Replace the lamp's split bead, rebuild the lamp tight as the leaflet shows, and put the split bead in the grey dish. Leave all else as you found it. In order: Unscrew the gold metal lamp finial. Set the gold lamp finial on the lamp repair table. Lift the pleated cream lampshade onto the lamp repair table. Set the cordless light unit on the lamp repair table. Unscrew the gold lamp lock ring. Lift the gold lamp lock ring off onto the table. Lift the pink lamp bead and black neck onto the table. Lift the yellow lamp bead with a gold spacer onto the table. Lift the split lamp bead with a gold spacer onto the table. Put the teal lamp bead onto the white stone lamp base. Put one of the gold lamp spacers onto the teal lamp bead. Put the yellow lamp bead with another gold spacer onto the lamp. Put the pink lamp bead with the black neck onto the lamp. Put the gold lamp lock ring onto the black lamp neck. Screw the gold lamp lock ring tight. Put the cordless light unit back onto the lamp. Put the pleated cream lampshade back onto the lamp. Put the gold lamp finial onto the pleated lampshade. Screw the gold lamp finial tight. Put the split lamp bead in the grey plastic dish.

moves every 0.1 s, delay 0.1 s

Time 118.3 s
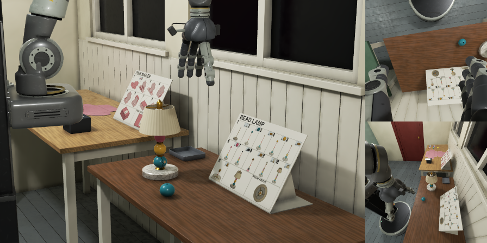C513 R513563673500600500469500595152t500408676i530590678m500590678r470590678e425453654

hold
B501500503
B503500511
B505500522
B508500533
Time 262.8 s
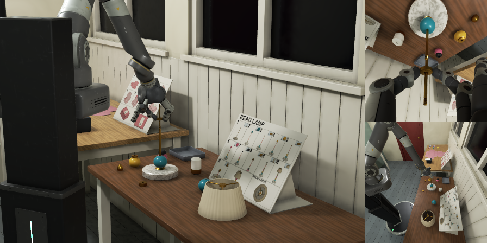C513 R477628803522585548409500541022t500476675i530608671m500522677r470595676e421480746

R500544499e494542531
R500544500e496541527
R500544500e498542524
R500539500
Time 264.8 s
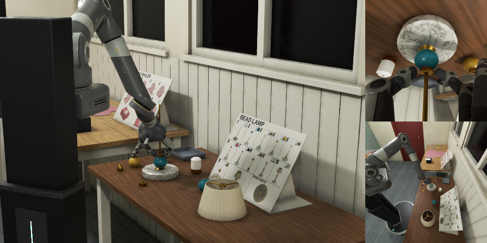C513 R477664803521585549408500540039t500468675i530613667m500531678r470612667e420516767

R497498494i500507495r500511492
R494498487i500505496r500508494
R491497479i500505495r500505496
R488496475500501500500t500494500m500506500
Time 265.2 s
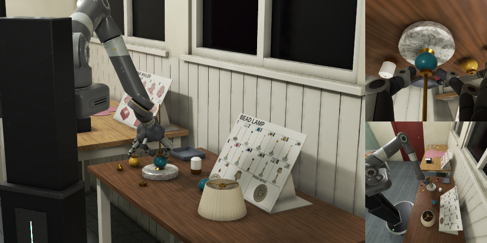C513 R475663799521585549408500540041t500467675i530620661m500531678r470624658e419515767

R485496479500504500500t500488500m500512500
R483496488500508501500r500503497
R481497503501512502500
R481498516501515502500
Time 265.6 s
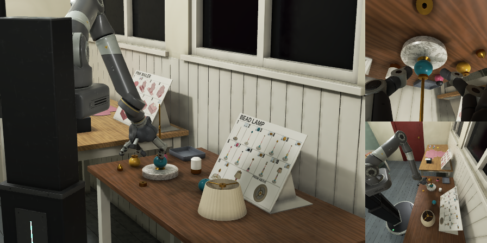C513 R467661793525585547414498551062t500457675i530624657m500542678r470622659e411512766

R483499521501516502500
R485498522501516502500
R487499522502517502500
R488499522502517502500
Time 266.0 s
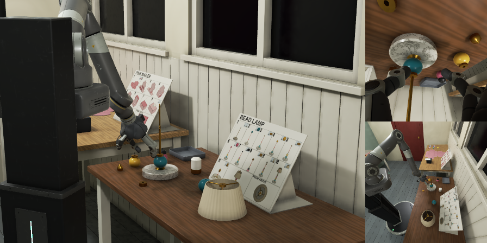C513 R461661801533585542427494568064t500456675i530624657m500543678r470622659e403511766

R488500523502516501500
R488500524502516501500
R488500526502517501500
R487500530502516501500
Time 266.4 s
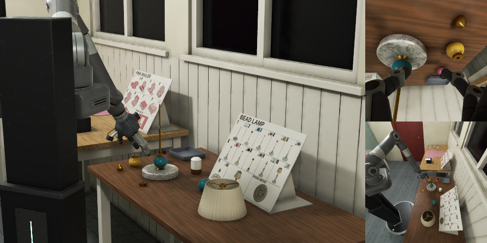C513 R456661813542584534451490587064t500455675i530624657m500543678r470622659e388515765

R485502535501511500500
R484504539501506500500
R486508535501503500500
R490511527
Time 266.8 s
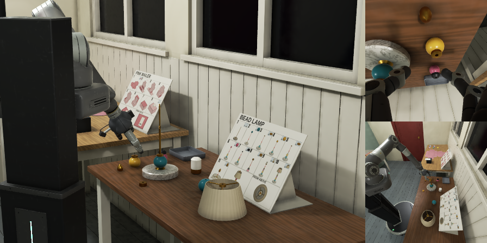C513 R450662827545584530462488592064t500455675i530624657m500543678r470622659e379523764

R495512515
R498510506
R500506501
hold
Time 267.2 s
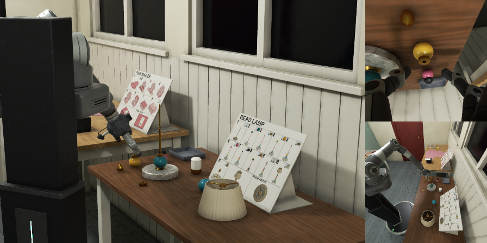C513 R448667833545584530462488592064t500455675i530624657m500543678r470622659e376532765

hold
Rt500500501r500502498
Rt500509500m500491500
Rt500502500m500498500
Rt500505499i500497503m500493499r500501499
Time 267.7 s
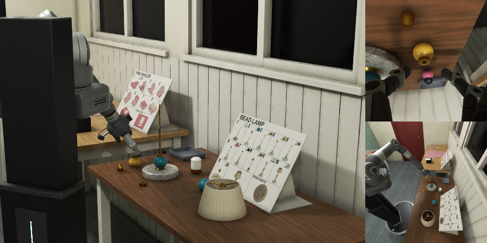C513 R448667833545584530462488592062t500456676i530624657m500542678r470622660e377532765

Rt500505500i500501500m500496500r500503497
Rt500504500
Rt500504501m500497501
Rt500500501m500500501
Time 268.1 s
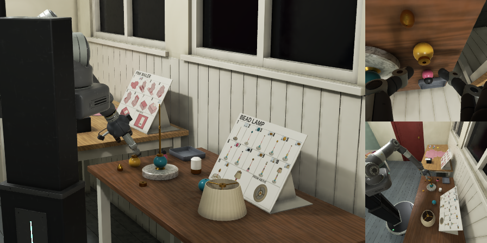C513 R448667833545584530462488592050t500462675i530625657m500536677r470621661e377532765

Rt500503500i500498502m500496500r500503497
Ri500499500m500497500r500504496
Rt500504499i500499501m500495499r500504497
Rt500501500i500500499m500499500r500505496
Rt500503499i500502498m500495499r500503497
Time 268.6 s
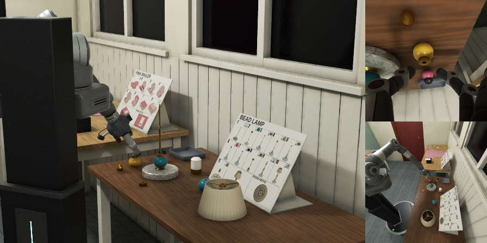C513 R448667833545584530462488592043t500465676i530622659m500532678r470620661e377532765

R501502501498500499500t500500501i500503497m500501500r500502498
R504505502494500498500i500505496r500502498
R504508502492500497500r500504496
R502511501493500497500i500503497
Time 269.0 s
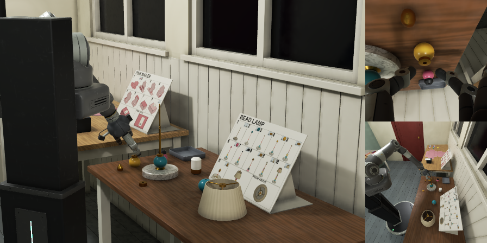C513 R449668833546585526462492592041t500466676i530622660m500531678r470622660e376535765

R500511500496500498500
R500509500t500502500r500503497
R501505500t500510499m500492500
R501502500500499500500t500513499m500489500
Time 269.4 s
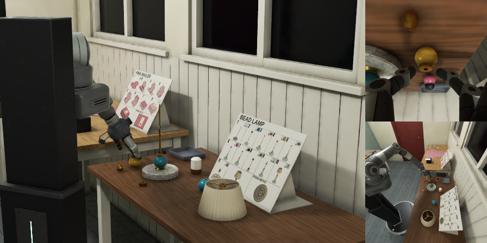C513 R449673834549585520461500592042t500466676i530625657m500532678r470621660e375542766

Rm500489500
Rt500505500m500496500
Rt500504500m500496500
Rt500501499i500499501m500498499
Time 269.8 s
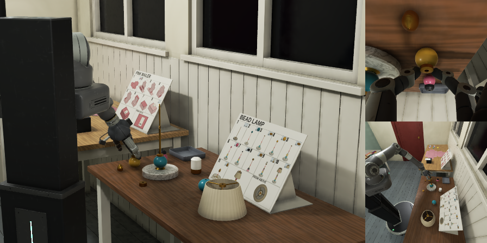C513 R449674834549585521461500592021t500477676i530625657m500522678r470621660e376542766

Rt500504499i500494505m500494498r500500499
Rt500502499i500493506m500495498r500498502
Rt500503499i500493506m500495499r500497503
Rt500503499i500492506m500495499r500498502
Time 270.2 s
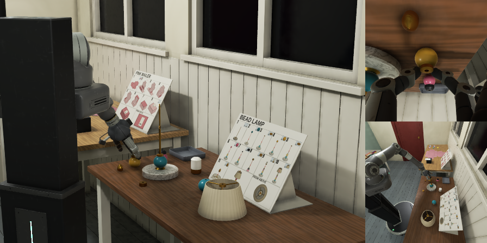C513 R449674834549585521461500592020t500478676i530621660m500521677r470618663e376542766

R498499499i500492506r500498502
R497499498t500504499i500492505r500497502
R497499498i500493505m500494498r500497502
R498500498i500494504r500498502
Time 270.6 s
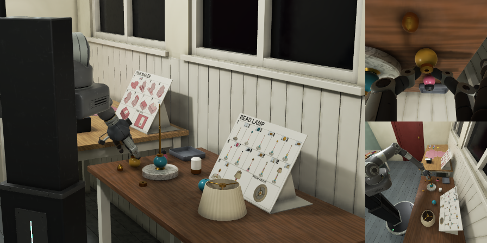C513 R448673833549585521461500592019t500478676i530612667m500521678r470615665e375542765

R498500499i500494504r500495503
R498500499t500504499i500496502m500493498r500496503
Rr500499501
Rt500502499i500501500m500497499
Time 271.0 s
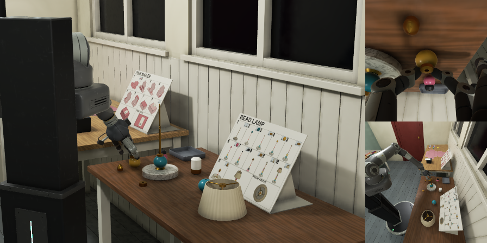C513 R447673833549585521461500592019t500478675i530605672m500521678r470608670e374542765

R500500500t500499500i500503499m500501500r500505496
R500500500500499500500t500498500i500502499m500502500r500503498
Rt500497500m500503500
R500500500t500496500m500504500r500501500
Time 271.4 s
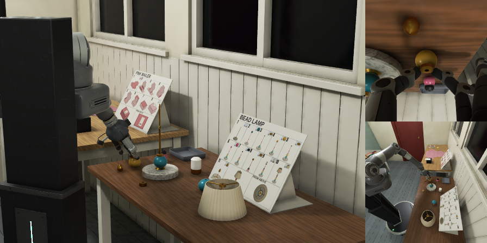C513 R447673833549585521460500592021t500477676i530607671m500522678r470612667e374541765

Rt500491500i500506496m500509500r500504497
Rt500483500i500512492m500516500r500507494
Rt500481500i500514490m500517500r500509492
Ri500511491
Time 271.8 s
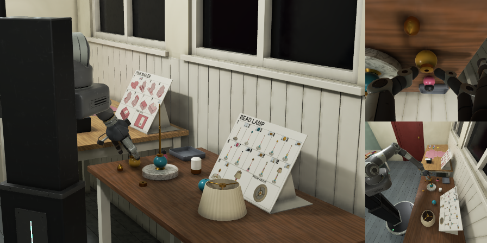C513 R447673833549585521460500592038t500469676i530611668m500530678r470617664e374541765

Rt500492500i500507494r500505496
Ri500505496r500503497
Rt500501500m500499500r500508493
R498498499t500510500i500504496m500491500
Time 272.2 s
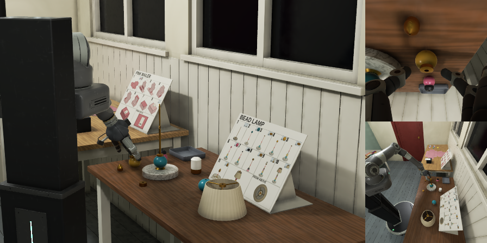C513 R447673833549585521460500592063t500456676i530621661m500542678r470619662e374541765

R494495498500501500500t500502500m500497500r500504496
R494495498t500505499i500497502m500492499r500497503
R497497499500501500500t500505500i500501499m500495500r500501499
R500502499t500505500r500501499
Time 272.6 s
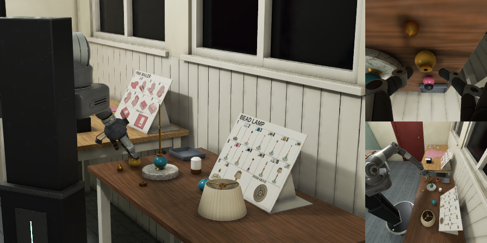C513 R445672832549585521460500592054t500460676i530624658m500537678r470624658e372540764

R501506500t500505500m500496500
R501506500t500511500m500489500
R500502500t500512500m500489500
Rt500512500m500489500
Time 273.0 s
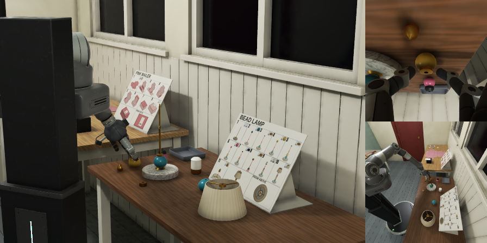C513 R445674832549585520461500592036t500469676i530625657m500528678r470621660e372542764

Rt500501500m500498500
R500500500t500503499i500497503m500494498r500502498
Rt500505498i500493506m500490496r500498502
Rt500507497m500489496r500494505
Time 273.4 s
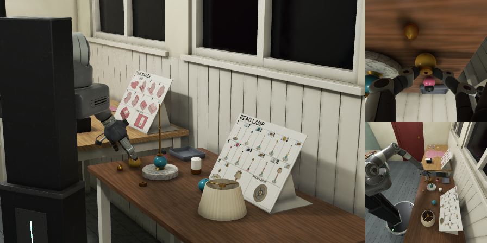C513 R445674832549585521461500592025t500474676i530624657m500523678r470620661e372542764

Rt500508498i500492506m500490497r500492506
Ri500492506r500492506
R501499500t500507498i500492506r500494504
R502499500i500492505r500494504
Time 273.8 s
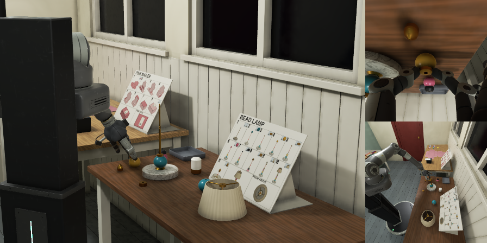C513 R445674832549585521461500592023t500475675i530615664m500521677r470613667e372542764

R503499501i500492505m500489497
R503500501i500492505r500495503
R503500501i500492505
R502500500i500492505r500497502
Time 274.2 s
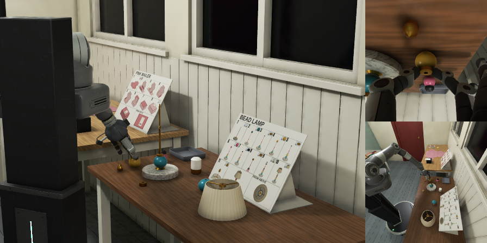C513 R446674832549585521461500592023t500475675i530606671m500521678r470607671e373542765

R502500500i500494503r500497502
Rt500506498m500490496
R500500500500499500500t500503499i500500499m500495498r500499500
Rt500499500i500503498m500501500r500502499
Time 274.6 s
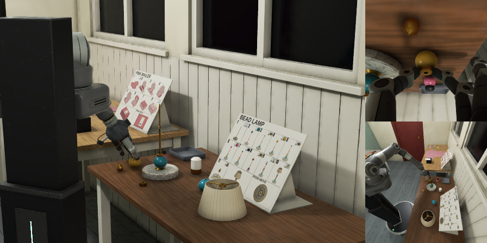C513 R447674833549585521461500592023t500475675i530598675m500521678r470603673e374542765

Rt500498500m500502500
Rt500497500m500503500
Rt500496500m500503500
Rt500491500i500508496m500509500r500506496
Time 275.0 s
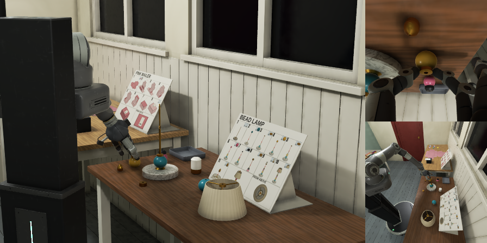C513 R447674833549585521460500592028t500473675i530600674m500524678r470605672e374542765

Rt500483500i500514492m500517500r500511492
Ri500516490m500516500
Rt500489500i500515489r500507494
Rt500494500i500511491m500505500r500509492
